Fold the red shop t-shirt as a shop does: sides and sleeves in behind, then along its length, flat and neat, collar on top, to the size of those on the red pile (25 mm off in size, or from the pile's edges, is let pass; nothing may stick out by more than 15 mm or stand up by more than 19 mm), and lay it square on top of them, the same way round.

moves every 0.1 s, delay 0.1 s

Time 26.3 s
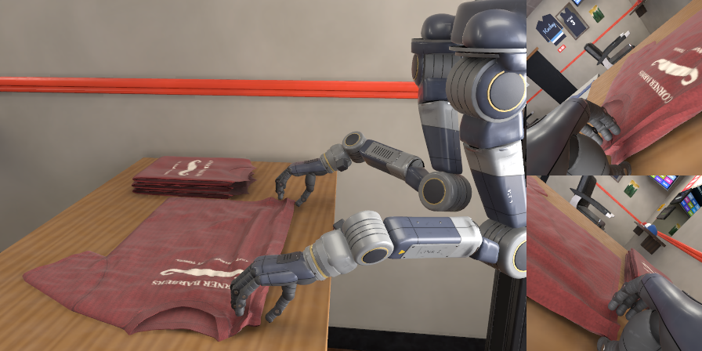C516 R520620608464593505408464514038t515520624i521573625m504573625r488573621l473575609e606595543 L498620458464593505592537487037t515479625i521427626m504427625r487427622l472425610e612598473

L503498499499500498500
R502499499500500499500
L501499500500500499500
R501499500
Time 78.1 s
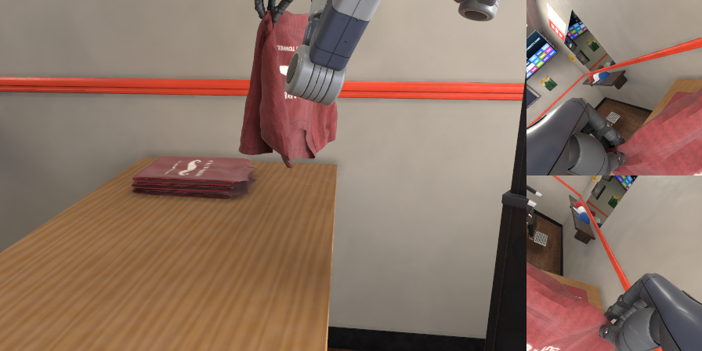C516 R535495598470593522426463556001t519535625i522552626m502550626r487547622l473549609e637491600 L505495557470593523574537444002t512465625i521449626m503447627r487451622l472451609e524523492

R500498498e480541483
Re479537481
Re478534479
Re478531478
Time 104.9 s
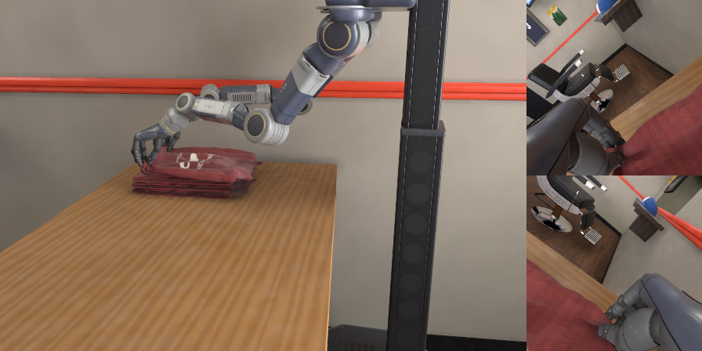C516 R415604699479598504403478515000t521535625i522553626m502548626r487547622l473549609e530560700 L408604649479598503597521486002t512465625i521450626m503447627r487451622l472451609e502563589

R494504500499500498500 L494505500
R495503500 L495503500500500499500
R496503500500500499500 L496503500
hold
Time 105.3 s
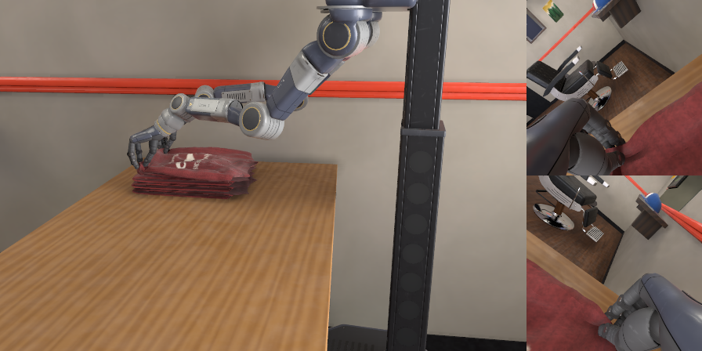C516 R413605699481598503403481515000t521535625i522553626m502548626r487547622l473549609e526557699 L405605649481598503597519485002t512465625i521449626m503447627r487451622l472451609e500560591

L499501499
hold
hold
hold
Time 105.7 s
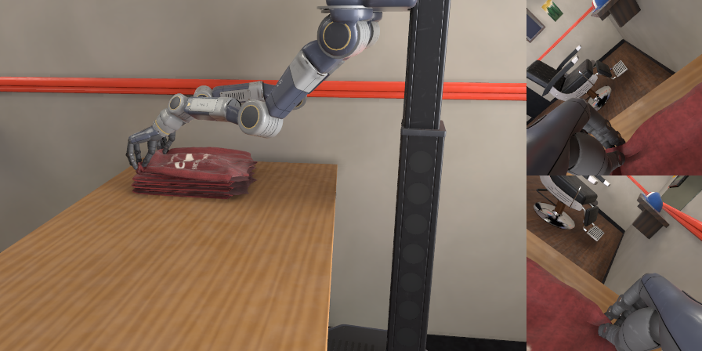C516 R412605699481598503403481515000t521535625i522553626m502548626r487547622l473549609e526556699 L405605649481598503597519486002t512465625i521449626m503447627r487451622l472451609e499560591

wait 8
R500501500 L500501499t508461481
R499501500t498529487i498483493m503495496r500505500l499504501 L499501499t506470487i498514494m502507495r500497500l499495501
R498500500t496507496i499501499m501509500r500511500l498511501 L498500499t504491496i500496499m501494498r500486501l498487501
R498500500t494490499i498515499m501516499r499520501l499522500 L497500499t504509499i501483500m501486499r500482500l499480501
R497500500t493486499i495517498m501518499r500519500l500517500 L497500500t504515501i503483500m501488499r501483499l501482499
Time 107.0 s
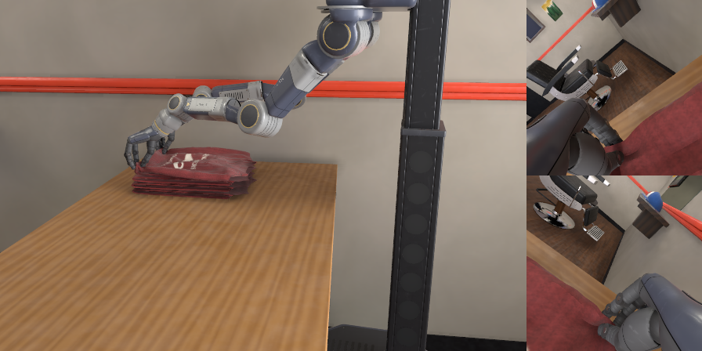C516 R411606700481598503403481515007t519535624i523557626m503557626r487558622l471561610e525556698 L404606649481598502597519486008t513464623i520442626m504440625r487439623l470439611e499559592

R497499500t495484500i497519498m501515499l501509499 L497498500t502517501i502483499m500487500
R498498500t496488500i499508499m501508500r501506499l501505499 L498497500t501513500i501493499m500494500l502494499
R499498501t497491500i500502500 L498498499t501509500
R499498501i501498501 L499499500500501499500i499501500
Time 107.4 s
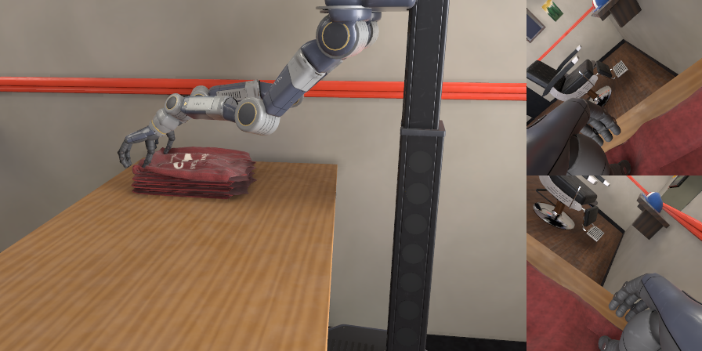C516 R410605700481598503403481515037t514520623i521573625m504571625r488571621l472572609e523554698 L402605649481598503597519486037t516480624i522428625m504429625r488429622l473427609e498558592

R499498500t499497501 L499499500
R499499499t500499501 L498499500t500501500
R499499500t500501501 Li500501500
Rt500503501 Lt499498500
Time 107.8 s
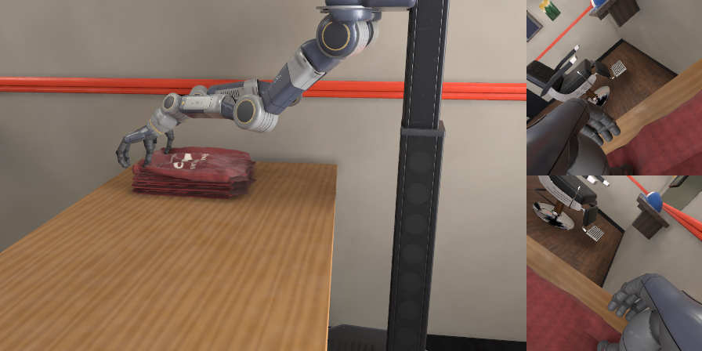C516 R409605700481598503403481515039t514517624i521571626m504571625r488572621l472573609e522553698 L401605650482598503597518485039t516483624i521429625m504429625r488429622l473426609e497557593

Rt500504500 L501499499t499497500
Rt501504500 Lt499496500
Rt501504500 Lt500496500
Rt501504500 Lt500496500
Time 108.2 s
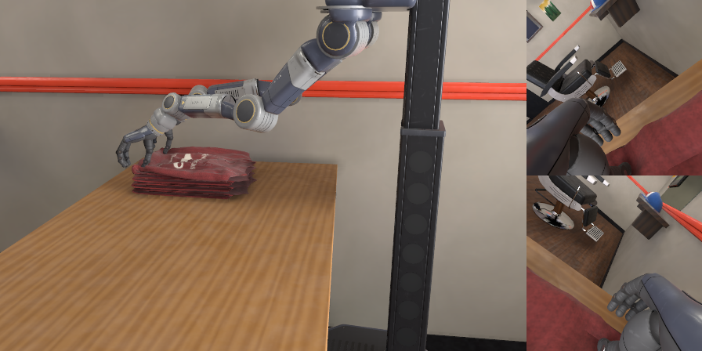C516 R409605700481598503403481515036t514520625i521571626m504571625r488572621l472573609e522553698 L401605650482598503597518485036t515480624i521429625m504429625r488429622l473426609e497557593

Rt501504500
Rt500503499 Lt500497501
R501494499t500503499 L501494499
R501486499 L501487499501500501500
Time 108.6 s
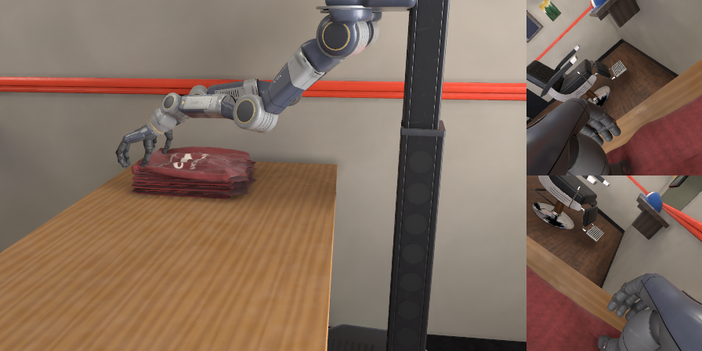C516 R408604700481598503403481515032t515524624i521571626m504571625r488572621l472573609e522553698 L401603650482598503597519485032t515476625i521429625m504429625r488429622l473426609e497557593

R502479500t500501500 L501480498
R503476500t500499500e499495508 L502476497t500501499
R503474500t500498500 L501473497
R502473500 L501473497e493494497
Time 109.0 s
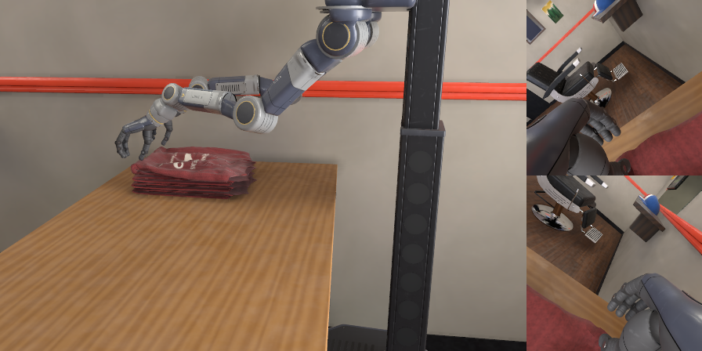C516 R409595700481598503403481515032t515524624i521571626m504571625r488572621l472573609e523552701 L401595649481598504597519485033t515477624i521429625m504429625r488429622l473426609e496557592

R504473501500500499500 L503473496
R506474500500500498500 L505474495499500498500
R510474500500500498500 L509474493499501497500
R515473500500499497500 L513473491500501497500
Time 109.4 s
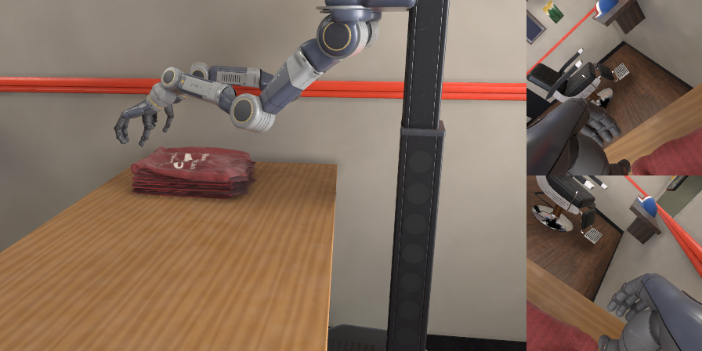C516 R411583701483599503403483515034t515523624i521571626m504571625r488572621l472573609e523550704 L403583647483599503597517484033t515477624i521429625m504429625r488429622l473426609e495556590

R520473500500499497500 L518474489500501497500
R524473500500499497500 L522474488499501498500
R528475499499499497500 L526476487499501498500
R531477499499500497500 L529477486500501497500
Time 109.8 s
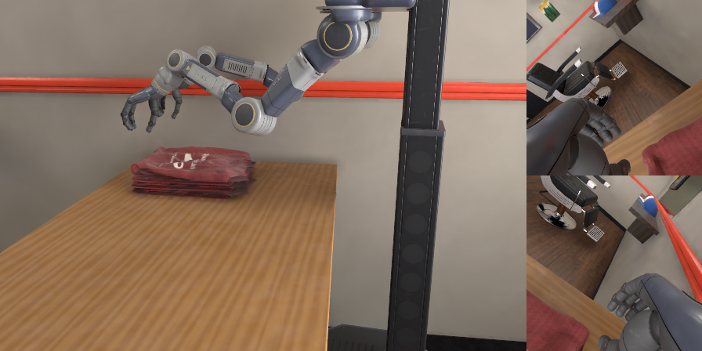C516 R421572701487599502402487514034t515523624i521571626m504571625r488572621l472573609e527551708 L412572642486599503598514483033t515477624i521429625m504429625r488429622l473426609e496559587

R534480499499500497500e512504511 L531480485499501497500
R536482498500499497500 L533481484499501497500
R537484498500499497500 L534484484499501497500
R537486498 L534487483500501497500
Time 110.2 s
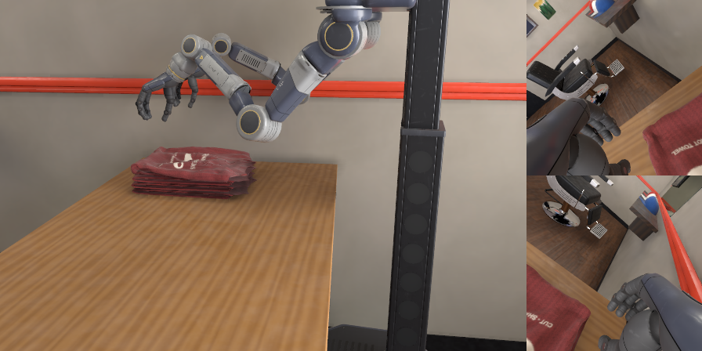C516 R437564701491600502401490513034t515523624i521571626m504571625r488572621l472573609e533555712 L426564636490599502598510481033t515477624i521429625m504429625r488429622l473426609e500563584

R535489498499500498500 L533489484500501497500
R533491498499500497500 L532491485499501498500
R529494498 L528494487499501498500
R525495498500499498500 L523496489
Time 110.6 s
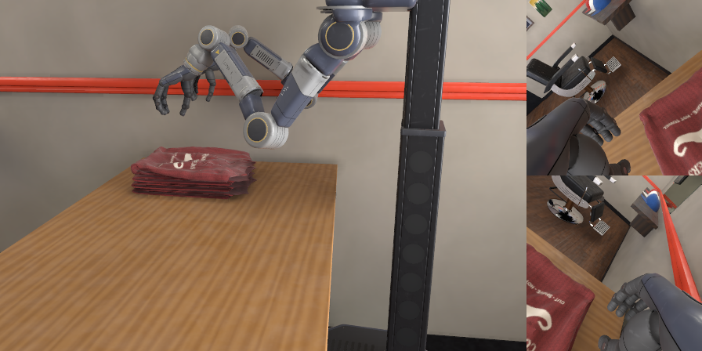C516 R451560700493600501401493513034t515523624i521571626m504571625r488572621l472573609e540559713 L440560629493600502598507480033t515477624i521429625m504429625r488429622l473426609e504567582

R517497499 L515497493
L507498497500500499500
hold
R500500499
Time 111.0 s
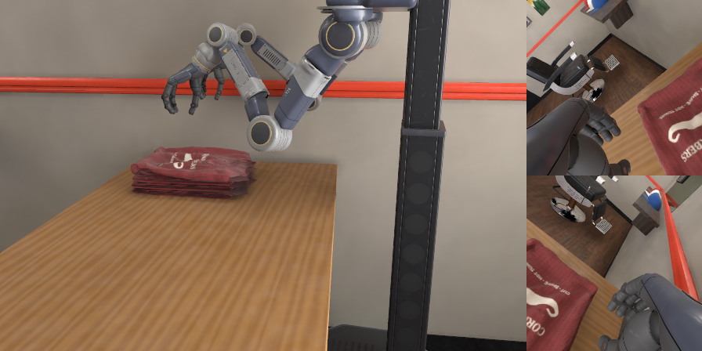C516 R455559700494600501401494512034t515523624i521571626m504571625r488572621l472573609e541560713 L444559627494600502598506479033t515477624i521429625m504429625r488429622l473426609e505568581

hold
hold
B498500500
B490499500
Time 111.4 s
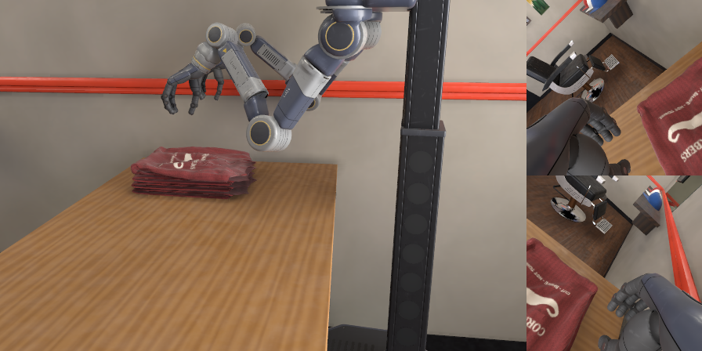C516 R455559700494600501401494512034t515523624i521571626m504571625r488572621l472573609e541560713 L444559628494600502598506479033t515477624i521429625m504429625r488429622l473426609e505568581

B477498500
B463496499
B452495499
B445495499
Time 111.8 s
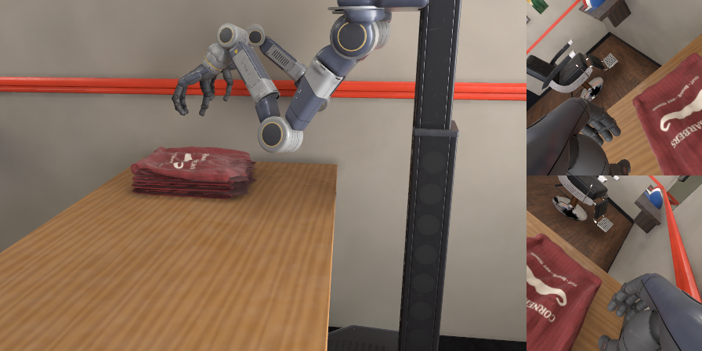C516 R469559698495600501401494513034t515523624i521571626m504571625r488572621l472573609e556560711 L458559625495600502598506479033t515477624i521429625m504429625r488429622l473426609e520568579

B441495499
B442494498
B447494499
B455496499
